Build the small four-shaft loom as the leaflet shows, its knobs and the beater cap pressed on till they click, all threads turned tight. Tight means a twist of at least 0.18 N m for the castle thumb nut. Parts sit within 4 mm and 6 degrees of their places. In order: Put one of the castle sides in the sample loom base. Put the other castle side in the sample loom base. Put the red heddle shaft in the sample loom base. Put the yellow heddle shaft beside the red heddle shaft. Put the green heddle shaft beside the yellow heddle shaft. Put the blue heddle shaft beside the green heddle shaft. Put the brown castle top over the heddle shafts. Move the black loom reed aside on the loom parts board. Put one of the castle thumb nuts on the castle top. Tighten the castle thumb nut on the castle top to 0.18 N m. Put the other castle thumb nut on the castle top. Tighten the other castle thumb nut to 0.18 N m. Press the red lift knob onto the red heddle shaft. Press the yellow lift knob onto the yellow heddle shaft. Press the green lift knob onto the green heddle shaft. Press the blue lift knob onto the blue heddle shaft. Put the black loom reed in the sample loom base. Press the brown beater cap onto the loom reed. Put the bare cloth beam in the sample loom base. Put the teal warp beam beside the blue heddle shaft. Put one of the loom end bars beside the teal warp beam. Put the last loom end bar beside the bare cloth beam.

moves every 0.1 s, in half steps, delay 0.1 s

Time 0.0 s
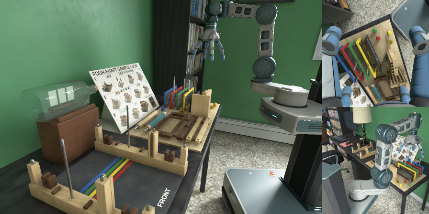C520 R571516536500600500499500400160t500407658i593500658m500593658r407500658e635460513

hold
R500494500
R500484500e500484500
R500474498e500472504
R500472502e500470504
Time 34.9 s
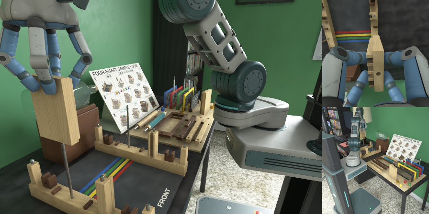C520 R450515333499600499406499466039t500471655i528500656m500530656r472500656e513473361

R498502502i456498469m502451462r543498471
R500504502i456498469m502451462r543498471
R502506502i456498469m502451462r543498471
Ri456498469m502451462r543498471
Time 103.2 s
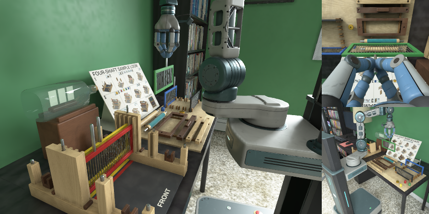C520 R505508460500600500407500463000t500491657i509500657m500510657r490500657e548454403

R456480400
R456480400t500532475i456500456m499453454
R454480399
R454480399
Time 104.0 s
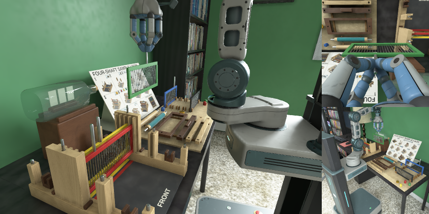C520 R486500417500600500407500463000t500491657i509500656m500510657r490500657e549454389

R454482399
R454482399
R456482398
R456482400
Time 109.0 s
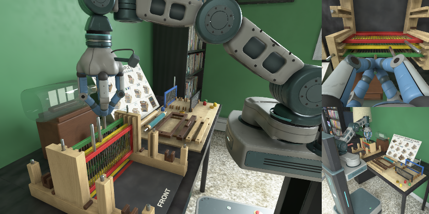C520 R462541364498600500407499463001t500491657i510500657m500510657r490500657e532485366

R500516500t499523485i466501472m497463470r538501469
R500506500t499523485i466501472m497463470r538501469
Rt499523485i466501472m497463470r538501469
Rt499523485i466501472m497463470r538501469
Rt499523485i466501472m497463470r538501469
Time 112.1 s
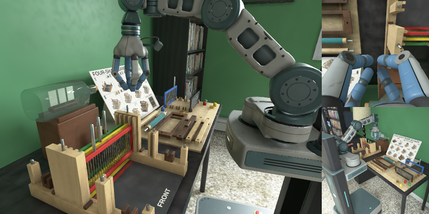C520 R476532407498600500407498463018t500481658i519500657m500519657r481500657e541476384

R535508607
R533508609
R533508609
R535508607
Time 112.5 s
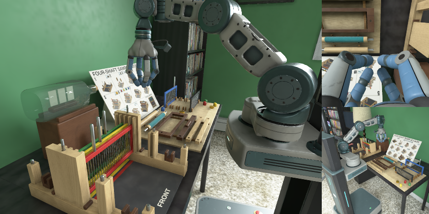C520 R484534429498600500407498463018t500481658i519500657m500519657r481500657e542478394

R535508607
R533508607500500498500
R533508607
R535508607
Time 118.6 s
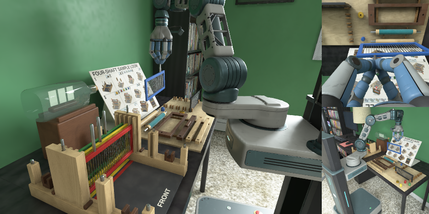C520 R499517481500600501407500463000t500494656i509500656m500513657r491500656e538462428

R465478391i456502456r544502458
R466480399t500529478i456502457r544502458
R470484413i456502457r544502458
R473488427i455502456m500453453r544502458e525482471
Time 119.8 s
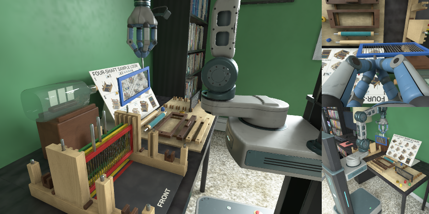C520 R481506431500600500407500463000t500494656i509500656m500513657r490500656e548454406

R463476392i456503456r544503458
R463476394i456503456r544503458
R463476392498500500500i455503456r544503458
R463476392i456503456m500452452r544503458
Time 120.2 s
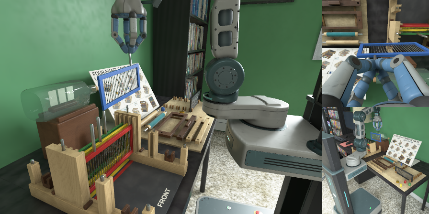C520 R473501408500600501407500463000t500494656i509500656m500513657r491500656e543454399

R463478394i455503456r544503458
R464484398i456503456m500452451r544503458
R469494411t500527480i456503456r544503458
R476510432i455503456r544503458
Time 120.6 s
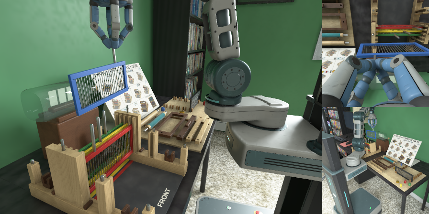C520 R465497385500600500407500463000t500494656i509500656m500513657r491500656e534456391

R482528454i456503456r544503458
R488542469i455503456r544503458
R494546483i455503456r544503458
R497542492i456503456r544503458
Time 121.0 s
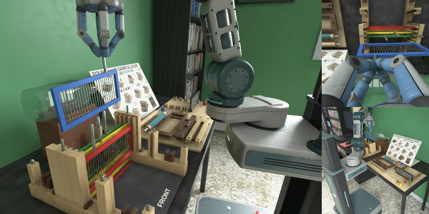C520 R462504376500600500407500463001t500494656i509500657m500513657r491500656e531457386

R500530498i455503456r544503458
Ri456503456m500452450r544503458
R500502500i456503456r544503458
Rt500526481i455503456r544503458
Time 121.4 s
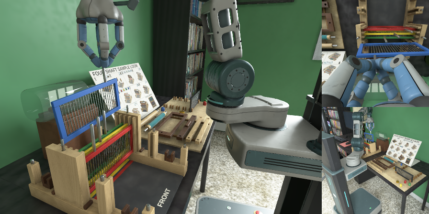C520 R462509375500600500407500463000t500494656i509500656m500513657r491500656e532457386

Ri456503456r544504458
Ri455503456r544504458
Ri456503456r544504458
Ri455504455r544504458e498498518
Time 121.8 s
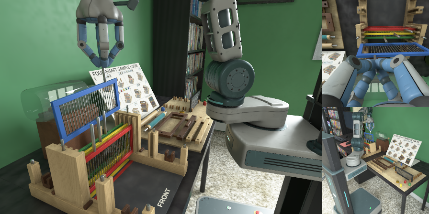C520 R462509375500600500407500463001t500494656i509500657m500513657r491500656e532457386

Ri455504455m500452449r544504458e496498531
Ri456504456r544504458e494500533
Ri455504456r544504458e493502529
Rt500525482i456504456r544504458e493504527
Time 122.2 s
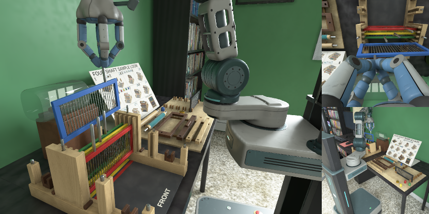C520 R462509375500600500407500463000t500494656i509500656m500513657r491500656e531457391

Ri455504456r544504458e491504527
Ri455504455r544504458e491504527
R500502502498500502500i456504456r544504458e494506531
R502508504496500504500i455504455r544504458e500508536
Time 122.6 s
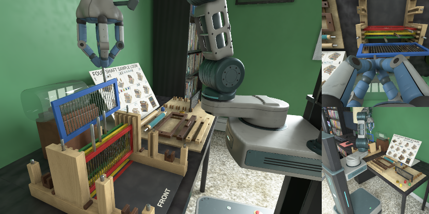C520 R462509375500600500407500463001t500493656i509500657m500513657r491500656e529458397

R505508505495500505500i456504456r544504458e504510536
R504508504495500507500i455504455m500452448r544504458e499514528
R504508502495500507500i455504455r544504458e498520520
R508510499496500504500t500525483i456504456r544504458
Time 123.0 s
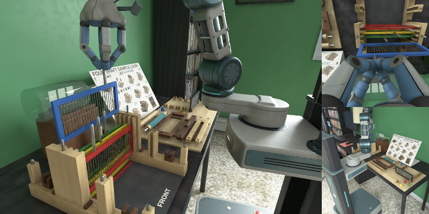C520 R462511376496600497407495464001t500494656i509500656m500513657r491500656e530460404

R506510497i455504455r544504458
R504512498i456504456r544504458
R500510500498500500500i455504456r544504459
R500504500i456504456m500451448r544504458
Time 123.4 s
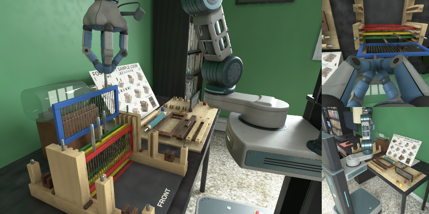C520 R463514376494600496407493464001t500493656i509500656m500513657r491500656e530463406

Ri455504455r544504458
Ri456504455r544504458
Ri455504455m500451447r544504458
R500502502t500524483i456504456r544504458
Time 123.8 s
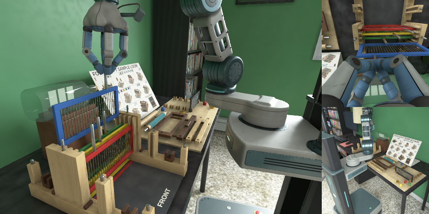C520 R463514376494600495407493464001t500493656i509500656m500513657r491500656e529464406

R500514500i455504455r544505458
R500532500i456504455r544505458
R500556500i455504455r544505458
R500572500i456504456r544505459
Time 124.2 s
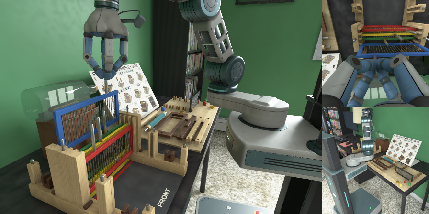C520 R463519376494600495407493464001t500493656i509500656m500513657r491500656e529467406

R500580500i455504455r544505458
R502580500i456505456r544505459
R502572500i455505455r544505458
R500560500t500524484i456505456r544505459
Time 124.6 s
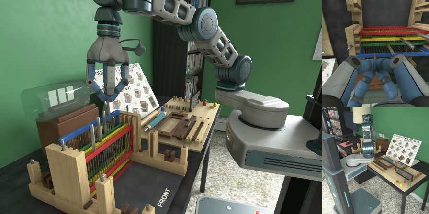C520 R463536376494600495407493464001t500493656i509500656m500513657r491500656e528483405

R498544500i455505455m500451446r544505458
R500528500i456505456r544505459
R500512500i455505456r544505459
Rt500523484i456505456r544505459
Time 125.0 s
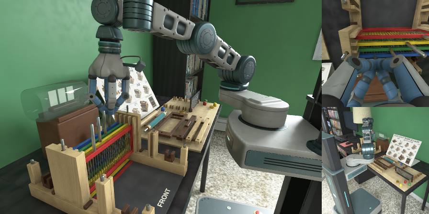C520 R463544376494600495407493464001t500493656i509500656m500513657r491500656e528493404

Ri455505456r543505459
Ri455505456r543505459
Ri455505456r543505459
Rt500512493i473503481m500469477r525503483
Rt500499500i501500500m500499500r501500500
Rt500498500i502500500m500502500r498500500
Rt500496500i504500500m500503500r496500500
Rt500490500i507500499m500507499r492500499
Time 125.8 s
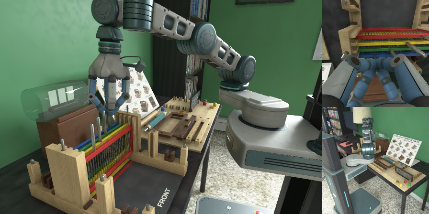C520 R463544376494600495407493464006t500491657i512500657m500516658r488500657e528493404

Rt500490500i508500500m500507499r491500500
Rt500493501i506500501m500504500r495500501
Ri502500501m500498501
hold
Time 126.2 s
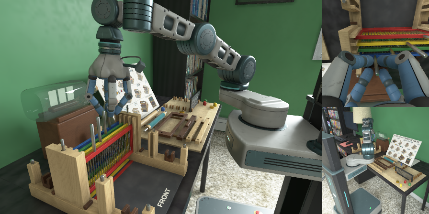C520 R463544376494600495407493464021t500481657i519500657m500522657r481500657e528494404

Rm500497500
hold
hold
R500490500
R500476500
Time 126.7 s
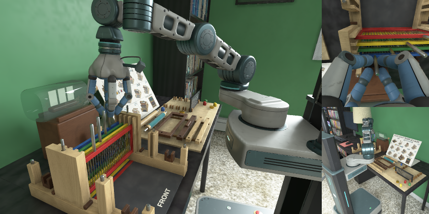C520 R463544376494600495407493464018t500481658i519500658m500519657r481500658e528494404

R502458504502500500500
R503436508504500500500
R513444525508500499500t500499500i501500500m500501500
R528474549514500496500r499500500
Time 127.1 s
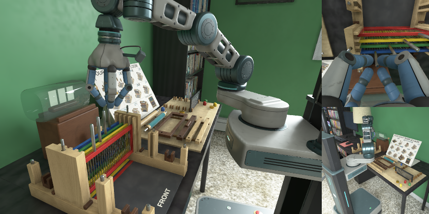C520 R463535377494600496407493463018t500481658i519500658m500519657r481500658e528484405

R540506570518500496500i502500500m500502500
R546524581518500496500t500499500
R548534587516500496500t500498500i502500500m500502500r498500500
R551534591514500496500e550500534
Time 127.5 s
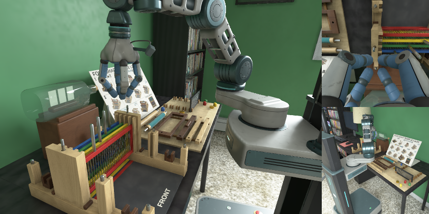C520 R471535390497600507407499463021t500480658i520500658m500520657r480500658e536473412

R551534589510500497500t500498500i502500500m500502500r498500500e554508534
R549536589506500497500i501500500m500501500e557508538
R549536589504500498500t500499500i502500500m500502500r498500500
R551534589500500498500t500499500i501500500m500501500r499500500
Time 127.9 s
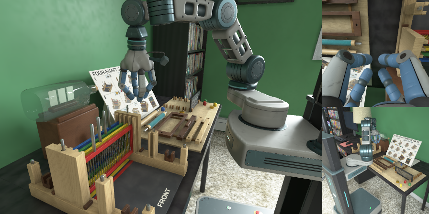C520 R481542409498599514407504463025t500478658i522500658m500522657r478500658e548474419

R549534589496500498500t500499500i502500500m500502500r498500500e567496542
R549536591492500497500t500499500m500501500r499500500e560482551
R544540585490500497500t500498500i502500500m500502500r498500500e548474553
R539546576488500499500i501500500e536482548
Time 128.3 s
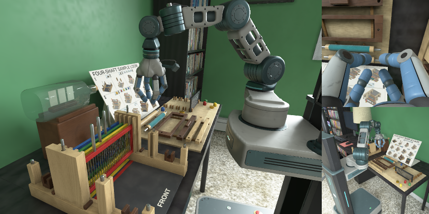C520 R492550428500599512407505463028t500477658i524500658m500524657r476500658e562472428

R533550561488502499500m500501500
R525550545490502499500
R518550532492500501500
R513552525
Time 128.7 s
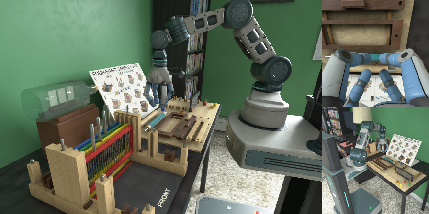C520 R500560441501600504407502463030t500475658i524500658m500525657r475500658e567471437

R510556519496500500500
R506558513496500500500
R503556508496500500500
R500544504
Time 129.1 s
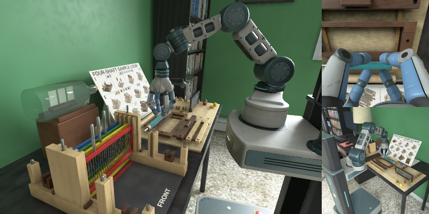C520 R502572445500600501407501463030t500475658i524500658m500525657r475500658e566474439

R500530502
hold
hold
hold
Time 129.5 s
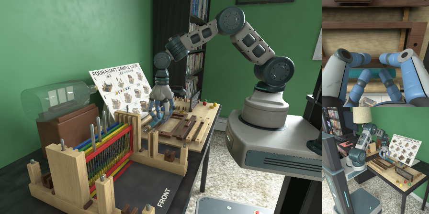C520 R502579446500600500407500463030t500475658i524500658m500525657r475500658e563476440

R500502500
R500506500
R502510498
R502512498
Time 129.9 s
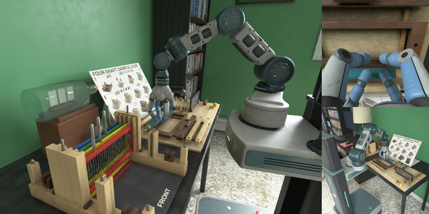C520 R502580446500600500407500463030t500475658i524500658m500525657r475500658e563477440

R500512500e500510498
R500512500e498510498
R502512500e498510498
R500512500
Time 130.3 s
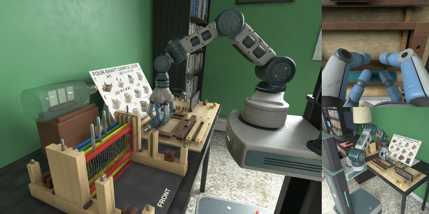C520 R502582446500600500407500463030t500475658i524500658m500525657r475500658e563478440

R500510500
R500510500
R500512500
R500512500
